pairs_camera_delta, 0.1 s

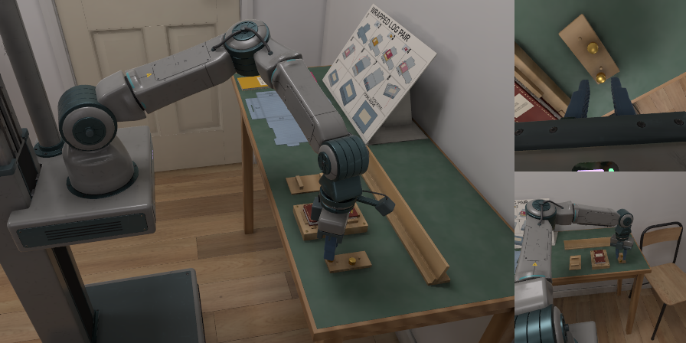R 150 155 901, 1 80 61, -33 58 -75, 28. Base. Camera 715, 0 -79 -61

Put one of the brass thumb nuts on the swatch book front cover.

position x=+1 y=+4 z=+2 grip=-3
